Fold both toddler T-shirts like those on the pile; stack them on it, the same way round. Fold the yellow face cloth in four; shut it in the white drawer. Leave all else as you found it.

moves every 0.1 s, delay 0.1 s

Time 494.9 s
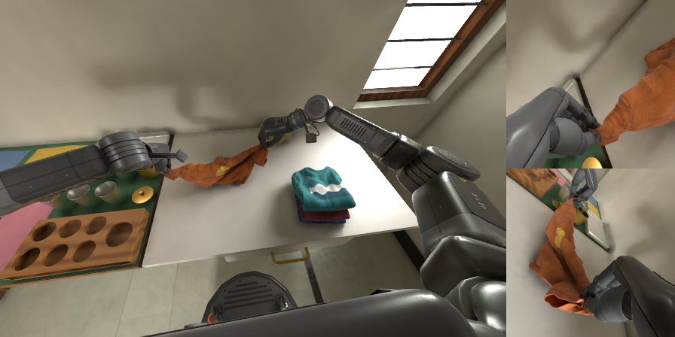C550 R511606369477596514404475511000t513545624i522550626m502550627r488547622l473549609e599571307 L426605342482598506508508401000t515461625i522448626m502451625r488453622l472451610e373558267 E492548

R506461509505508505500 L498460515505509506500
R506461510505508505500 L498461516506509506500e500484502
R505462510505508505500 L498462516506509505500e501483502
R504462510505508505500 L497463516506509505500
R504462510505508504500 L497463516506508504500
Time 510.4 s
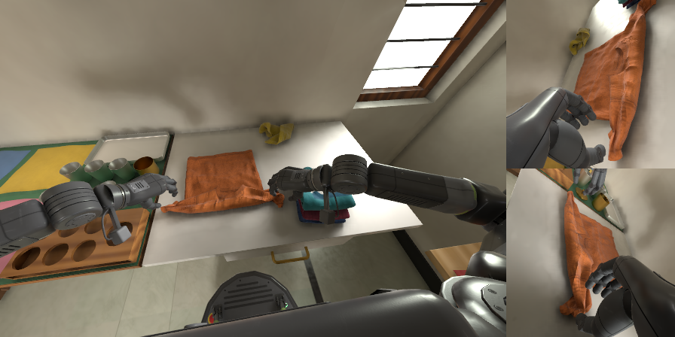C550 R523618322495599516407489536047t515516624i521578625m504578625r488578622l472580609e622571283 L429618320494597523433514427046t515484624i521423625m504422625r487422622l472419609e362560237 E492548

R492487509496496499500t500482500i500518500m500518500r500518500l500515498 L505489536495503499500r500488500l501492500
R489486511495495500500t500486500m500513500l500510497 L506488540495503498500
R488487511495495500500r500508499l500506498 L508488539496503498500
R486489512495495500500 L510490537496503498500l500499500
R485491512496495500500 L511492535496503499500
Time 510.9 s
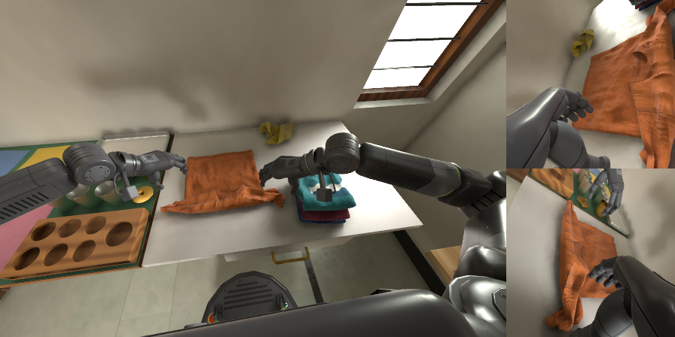C550 R517612327495600507405493529084t515497624i521596625m504596625r487596621l472597606e616571291 L433613338498599516430510429070t515496624i521411626m504411625r487410622l473411609e367561255 E492548

R484494513496496500500 L512495534496503499500l500498500
R484496513496496500500 L513496534496503499500l500498499
R481498514496495499500 L516498533496503499500
R479500515496494499500 L519500534497503500500
R476501517496494499500e472501523 L523502534498503500500e527501536
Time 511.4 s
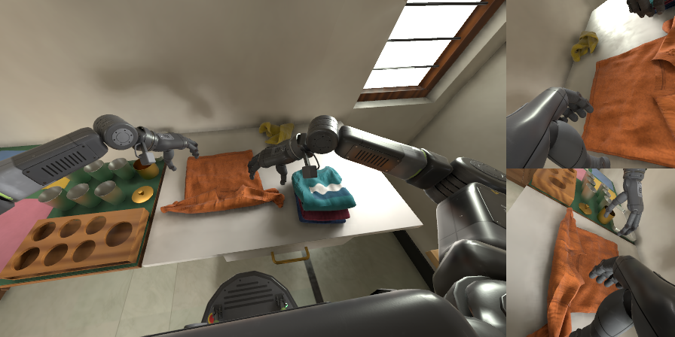C550 R508610333495600499402496521085t515497624i521596625m504596625r487597621l472597606e606573301 L440612355500600508426505433070t515496624i521411626m504411625r487410622l473412609e377563273 E492548

R474502518496494499500 L526503535498502500500l499497499
R471504519497494499500 L528505533498502500500
R469506519497493499500 L530507532497502501500
R468507519497494499500 L529508529498503501500
R468507519497494499500 L527509525498503500500
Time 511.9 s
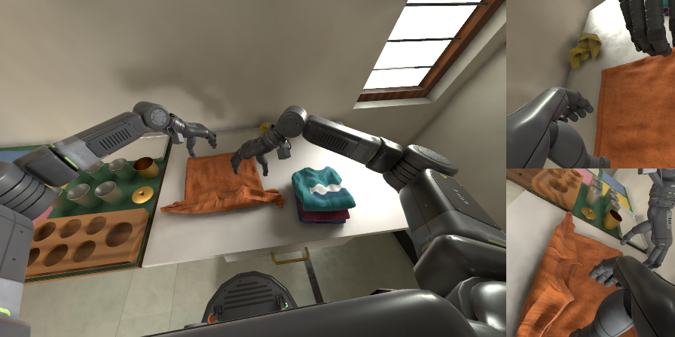C550 R493614343498600492401499510085t515497624i521596625m504596625r487597621l472597606e588575312 L454615372500600503423502436070t515496624i521411626m504411625r487410622l473411609e394565290 E492548

R469508517497494500500 L523511519498502500500
R470510514497495500500 L519512514498502500500
R472515512499497500500 L514516508
R474520509 L511521504
R480521506 L507521502e510508503
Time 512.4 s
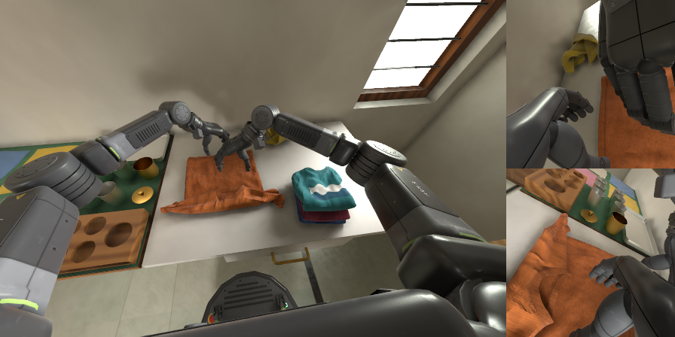C550 R479621350499599488400500503085t515497624i521596625m504596625r487597621l472597606e569578317 L463623379500600500421500438070t515496624i521411626m504411625r487410622l473411609e407569297 E492548

R486517504 L504517501
R493509502 L502509500
R497503500500500500500
R500499499
hold
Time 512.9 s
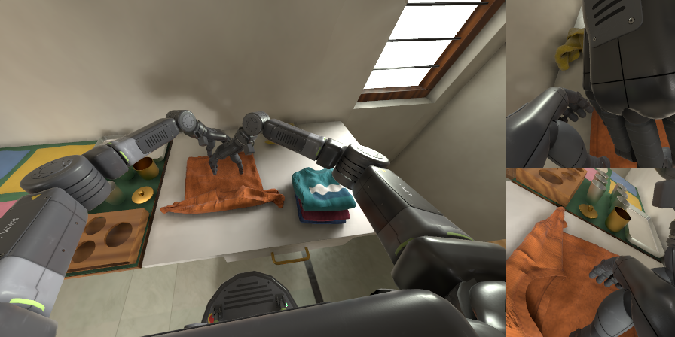C550 R475625351499599488400500503085t515497624i521596625m504596625r487597621l472597606e564580318 L464628379500600500422500438070t515496624i521411626m504411625r487410622l473411609e409571298 E492548

hold
hold
hold
R501498498 L500498498
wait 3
R500502497500499500500t500498500i500503500m500503500r500503500l500502499 L501501497
R500506494500497500500t501493499i500505500m500508500r500507500l500506497 L501504494
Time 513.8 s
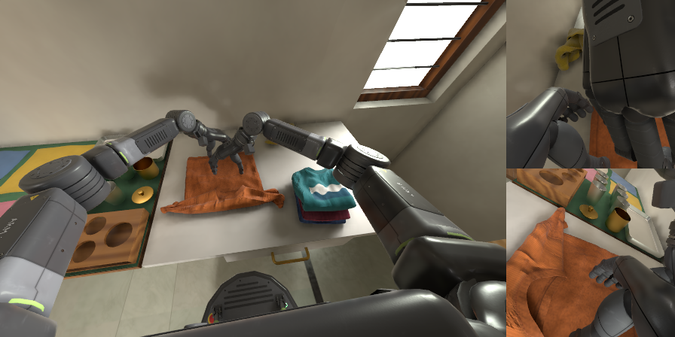C550 R475625351499599488400500503085t515497624i521596625m504596625r487597621l472597606e565580317 L464628379500600500422500438070t515496624i521411626m504411625r487410622l473411609e408571297 E492548

R500512491500495500500 L501509491
R501514490500495500500i500504500r500505500e499505498 L502511490
R501514489500496500500t500498500i500504500e501505498 L502510491
R501511488 L502507494
R501507485 L500505497
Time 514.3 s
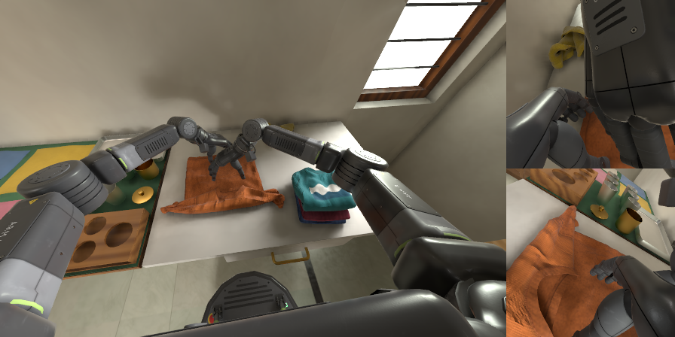C550 R475631347500599488400500496096t515489623i521604625m504604625r487604621l472603603e565583316 L465633375500600500422500438070t515496624i521411626m504411625r487410622l473411609e406573296 E492548

R502502482
R503499478
R503499476 L501499500
R503499477
R503499478499500500500 L500499500
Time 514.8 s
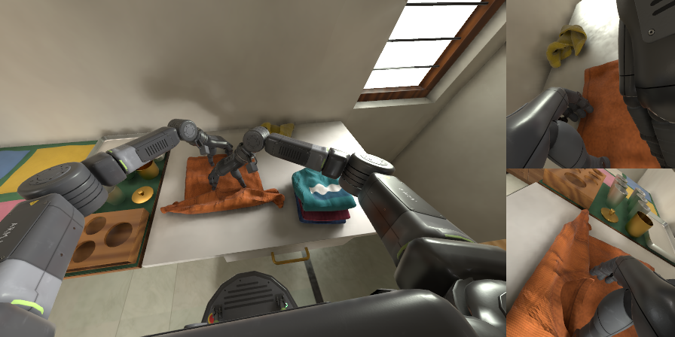C550 R476633337500599488400500496096t515489624i521603625m504604625r487605621l472603603e571585314 L465634375500600500422500438070t515496624i521411625m504411625r487410622l473411609e406574296 E492548

R502498479498500500500 L500499500
R502498479498500500500 L500499501
R502498480498500500500 Lm500500501
R502498479498500500500 L500498500
R501498479498500500500e505499499 L500498500
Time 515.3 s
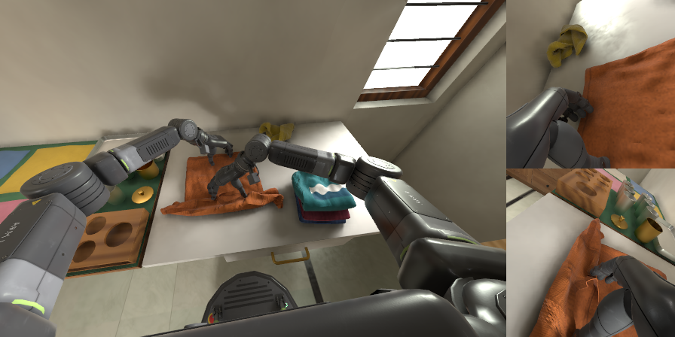C550 R477632327500599485400500496096t515489624i521603625m504604625r487605621l472603603e575586313 L465634376500600500422500438070t515496624i521411625m504411625r487410622l473411609e407574296 E492548

R501498479498500500500
R501498479498500500500 L500499501
R501499479
R501499479498500500500
R502499479 L500499500
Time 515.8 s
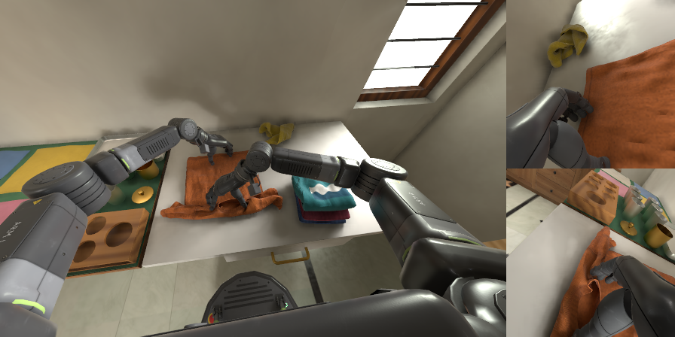C550 R477632317500598482400500496096t515489624i521603625m504604625r487605621l472603603e577587312 L465634377500600500422500438070t515496624i521411625m504411626r487410622l473411609e407574296 E492548

R502499479498500500500 L500499501m500500499
R502499479
R501500479498500500500 L500499500
R501500478 L500499500
R501499479498500500500
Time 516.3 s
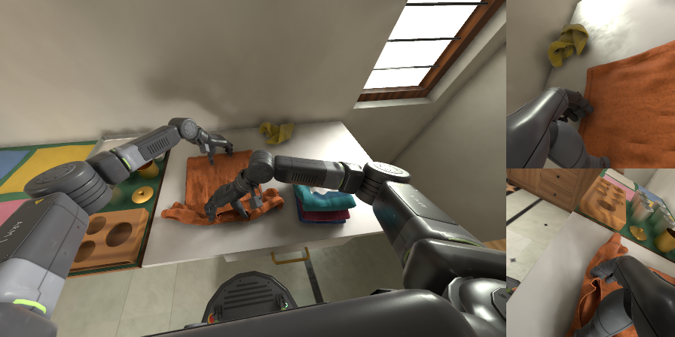C550 R478632307500598479400499496096t515489624i521603625m504604625r487605621l472603603e579588310 L464634377500600500422500438070t515496624i521411625m504411625r487410622l473411609e408574297 E492548

R502499479
R502500477498500499500
R502500475
R503499474498500500500
R503499475e504502498
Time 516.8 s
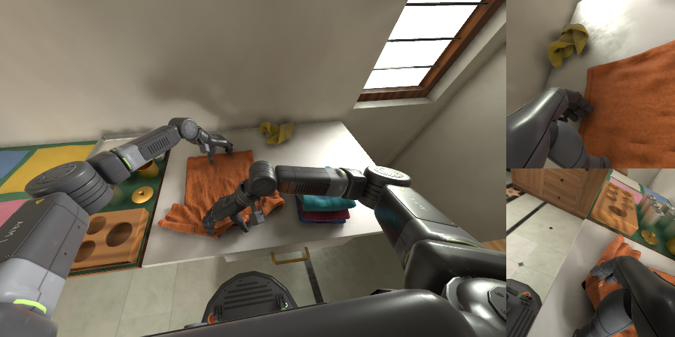C550 R479632296501597477400500496096t515489624i521603625m504604625r487605621l472603603e581590308 L464634377500600500422500438070t515496624i521411625m504411625r487410622l473411609e408574297 E492548

R503500480498500500500
R502499485 L500498500
R502497492 L499496500
R502493496499501500500 L499493499
R504488499 L498488498
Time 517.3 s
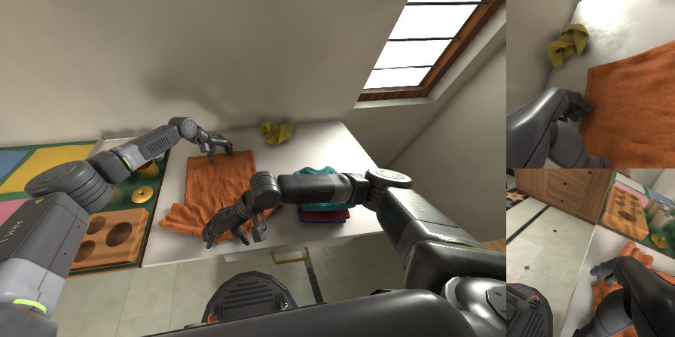C550 R480632288501597475400500496096t515489624i521603625m504604625r487605621l472603603e582590308 L464633378500600500422500438070t515496624i521411625m504411625r487410622l473411609e408573297 E492548

R505483500500501500500 L497483498
R507478501500501500500 L496479497
R508475501500502500500 L495476497
R508477500 L495478497
R506482500 L496483498
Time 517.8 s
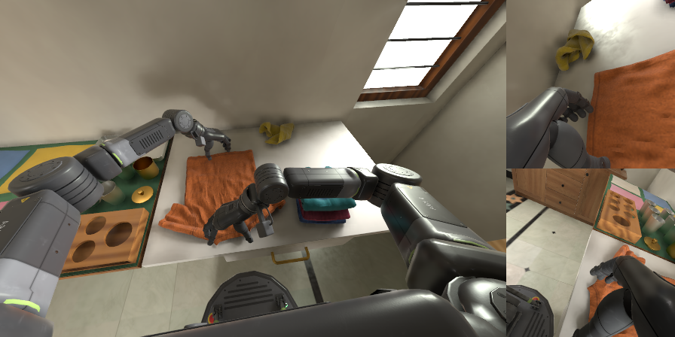C550 R483622289500597474400499499096t515489624i521603625m504604625r487605621l472603603e585586309 L462624377500600500422500438070t515496624i521411625m504411625r487410622l473411609e404569296 E492548

R504490499 L499490498
R501495500
L500499499
hold
hold
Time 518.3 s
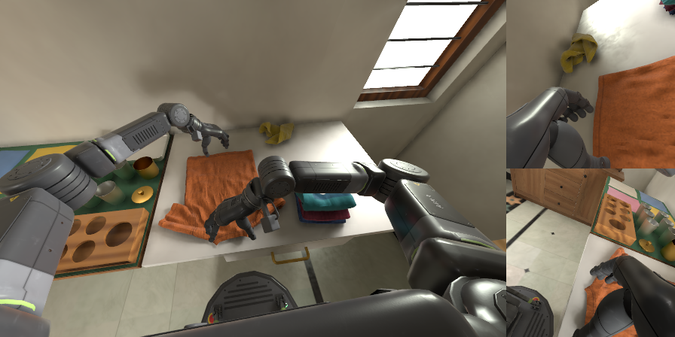C550 R484618289500597474400500499096t515489624i521603625m504604625r487605621l472603603e586584310 L462621377500600500422500438070t515496624i521411625m504411625r487410622l473411609e404568296 E492548

hold
R493497500501501500500t500502500i500499500m500497500r500496500l500498501 L495497499500501500500t500496500i500502500m500503500r500502500l499501500e498496499
R484494501503501500500t500507501i500493500m500492500r500491500l500494503 L489496499t500490500i500508500m500509500r500508500l499506500
R473491504504502500500t500512501i500490500m500488500r500487500l500492504 L480494499501502500500t500487500i500512500m500512500r500511500l500509500
R466490506505502500500t500514500m500488500r500487500 L476495498501503499500t500488500i500512500m500512500r500511500l500507499
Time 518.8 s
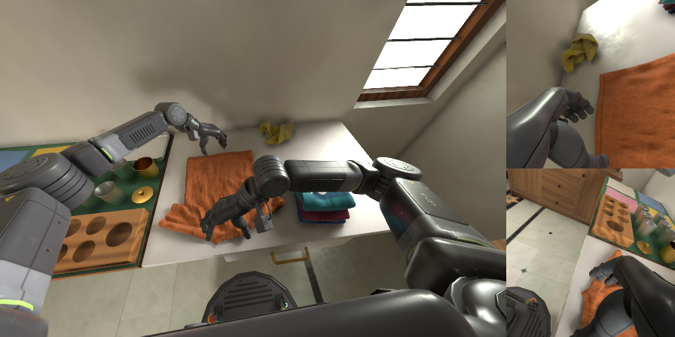C550 R479617290500597477400500501085t515496624i521595626m504597625r487596621l472598606e579584312 L457620377500600500421500439055t515488624i521418626m504418625r487417622l473418610e401567295 E492548

R462491507505502500500t500511500i500492499m500488500r500487500l500493503 L474495498501504499500t500490500i500511500m500510500r500512500l500508499
R462492507506502500500t500511500i500489500m500488500r500487500l500490503 L475496499501504499500t501491499i500505499m500502500r500506500l500504500
R464494508506503500500t500512500i500488500m500488500r500488500l500489502 L477497499500504499500t500501500i500502500m500501500r500502500l500501500
R465495510506503500500t500512500i500488500m500488500r500495500l500489501 L479497499500503499500t500499500i500502500m500502500r500502500l500502500
R466498510505503500500t500504500i500498500m500499500r500498500 L481498498501503499500t501490498i500507499m500504499
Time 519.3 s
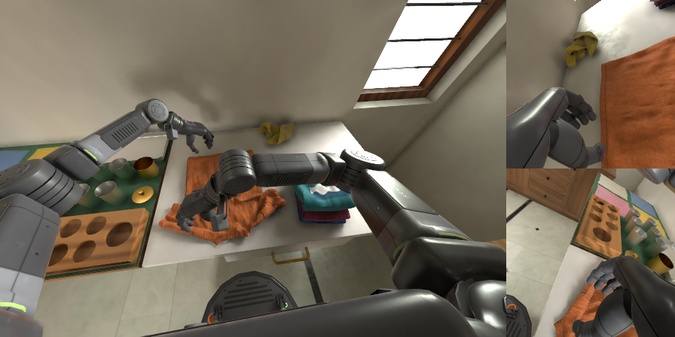C550 R460614295499599486400500505050t515515625i521580626m504579625r487578621l472583610e560582317 L446619376502600501417502444038t515480624i521427625m504426625r487426622l473424609e398568292 E492548

R466499511505502500500t501517497i500491499m500495499r500497500l500494500 L481498498501504499500t500499500i500502500m500501500l500501500
R466501511505503499500t500501500i500497500m500498500l500498500 L481501498501504499500t500493499i500504499m500502500l500501500
R466503512505504499500t500507499i500494499l500497500 L483502499501504499500t499505501i500497501m500500501
R467507513504504499500t501519495i499487498m500492499e468494499 L484505498500504499500
R468510515504504499500t500497500i500501500m500499500 L485506499500504499500
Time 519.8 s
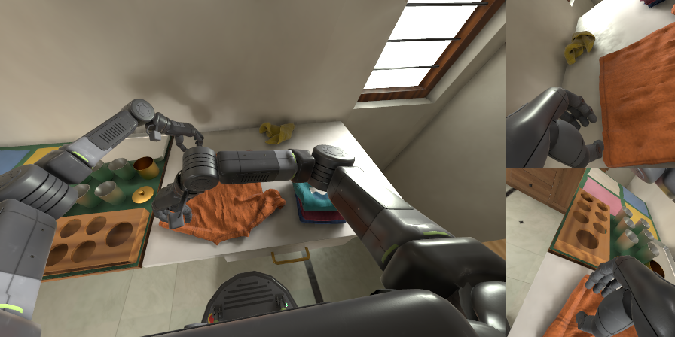C550 R443616301501600493401502510031t516526623i521571625m504574625r487575621l472577610e543580318 L436620376505600503413505450032t515476624i521430625m504429625r487428622l473426609e396570290 E492548

R469513515504504499500m500501500e470494496 L486508498501504499500
R470514515504504499500t499486503e471489497 L488509499501504499500
R475513513504503499500e475489497 L490508498
R482510510503502500500 L494506499500502500500
R491505505502501500500 L497502499
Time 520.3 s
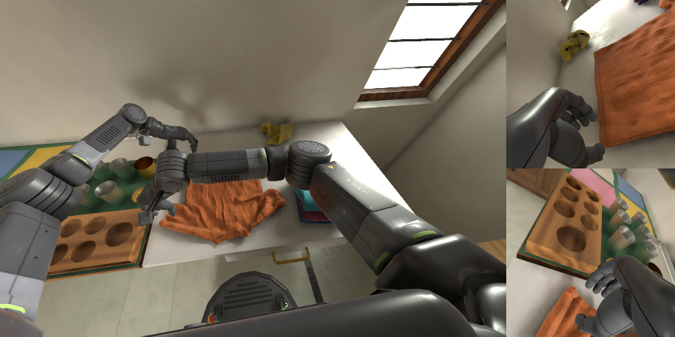C550 R429622309503600499401504516040t515519624i521575625m504574625r487575621l472577610e530576316 L430625376506600503411507455034t515478624i521429626m504429625r487428622l473426609e397572290 E492548

hold
hold
hold
hold
R501502499 L501501498
R500506498 L502504497
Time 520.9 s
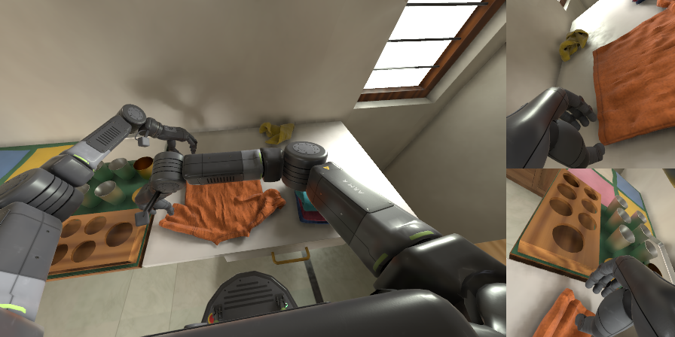C550 R428623309504600500401504516040t515519624i521575625m504574625r487575621l472577610e529576316 L430625376506600503411507456034t515478624i521429626m504429625r487428622l473426609e397572290 E492548

R500512498500500499500 L503508496501500499500
R499515497499500498500 L503511496
R500518498499500498500 L503513497e502505500
R500517498500500498500 L502514499e504504501
R501514499 L502513499
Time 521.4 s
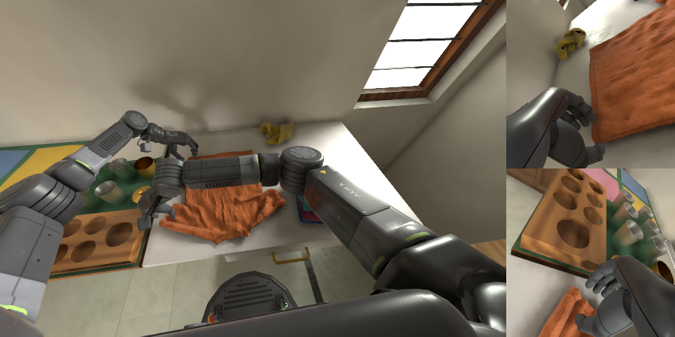C550 R428630309506600499402506516040t515519624i521575625m504574625r487575621l472577610e527579314 L431631375507600504411508456034t515478624i521429626m504429625r487428622l473426609e397575289 E492548

R501510499 L502510499500500499500
L501504499
R501501499
hold
hold
